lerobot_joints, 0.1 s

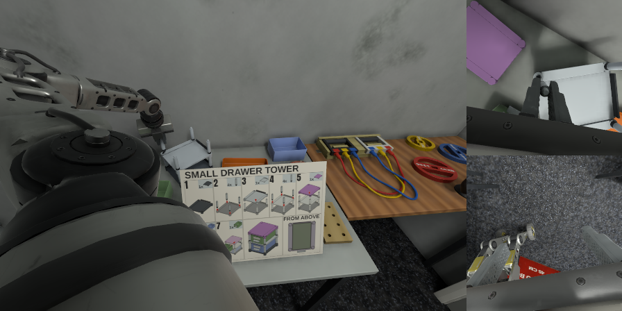R joints -5 110 9 106 110 -88 18, 358 -428 353, 0 0 -100, 0 -100 0, 110. L joints 70 112 -101 85 80 -47 -121, 190 727 164, 9 36 -93, 97 -24 0, 13. Torso joints 470. Base. Head 56 40. Camera 88 70 593, 43 63 -64, 83 -56 0
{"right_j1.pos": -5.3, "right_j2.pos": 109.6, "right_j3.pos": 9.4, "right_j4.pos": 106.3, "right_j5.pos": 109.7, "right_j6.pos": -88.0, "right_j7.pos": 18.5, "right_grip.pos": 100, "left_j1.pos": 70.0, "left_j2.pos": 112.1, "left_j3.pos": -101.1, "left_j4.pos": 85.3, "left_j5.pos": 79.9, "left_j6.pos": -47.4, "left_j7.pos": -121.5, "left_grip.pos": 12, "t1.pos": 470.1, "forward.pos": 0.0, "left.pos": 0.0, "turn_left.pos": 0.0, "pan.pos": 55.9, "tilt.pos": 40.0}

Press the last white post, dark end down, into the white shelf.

{"right_j1.pos": -5.3, "right_j2.pos": 109.6, "right_j3.pos": 9.4, "right_j4.pos": 106.3, "right_j5.pos": 109.7, "right_j6.pos": -88.0, "right_j7.pos": 18.5, "right_grip.pos": 100, "left_j1.pos": 70.1, "left_j2.pos": 110.8, "left_j3.pos": -103.1, "left_j4.pos": 81.7, "left_j5.pos": 82.1, "left_j6.pos": -45.3, "left_j7.pos": -124.1, "left_grip.pos": 0, "t1.pos": 470.1, "forward.pos": 0.0, "left.pos": 0.0, "turn_left.pos": 0.0, "pan.pos": 55.8, "tilt.pos": 39.9}
